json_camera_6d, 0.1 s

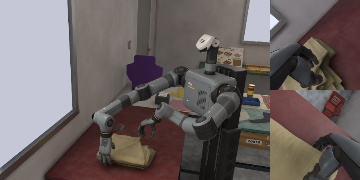R -136 370 1544, 14 62 77, -24 78 -58, 80, tips 16 -2 124, 28 95 125, 6 95 125, -17 95 121. L 75 275 1654, -2 95 31, 90 15 -40, 31, tips 17 -23 124, 26 -70 125, 6 -71 125, -15 -70 121. Base. Camera 911, 3 -95 -32
{"right": {"position": [-0.136, 0.370, 1.544], "rotation": [0.961, 0.101, -0.258, -0.237, 0.781, -0.578], "gripper": 0.080, "thumb": [0.016, -0.002, 0.124], "index": [0.028, 0.095, 0.125], "middle": [0.006, 0.095, 0.125], "ring": [-0.017, 0.095, 0.121]}, "left": {"position": [0.075, 0.275, 1.654], "rotation": [0.428, -0.275, 0.861, 0.904, 0.148, -0.401], "gripper": 0.031, "thumb": [0.017, -0.023, 0.124], "index": [0.026, -0.070, 0.125], "middle": [0.006, -0.071, 0.125], "ring": [-0.015, -0.070, 0.121]}, "base": [0.000, 0.000, 0.000]}

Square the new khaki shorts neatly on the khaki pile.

{"right": {"position": [-0.135, 0.368, 1.549], "rotation": [0.961, 0.108, -0.256, -0.241, 0.783, -0.574], "gripper": 0.080, "thumb": [0.017, -0.001, 0.124], "index": [0.028, 0.095, 0.125], "middle": [0.006, 0.095, 0.125], "ring": [-0.017, 0.095, 0.121]}, "left": {"position": [0.075, 0.275, 1.654], "rotation": [0.428, -0.275, 0.861, 0.904, 0.148, -0.401], "gripper": 0.031, "thumb": [0.017, -0.023, 0.124], "index": [0.026, -0.070, 0.125], "middle": [0.006, -0.071, 0.125], "ring": [-0.014, -0.070, 0.121]}, "base": [0.000, 0.000, 0.000]}
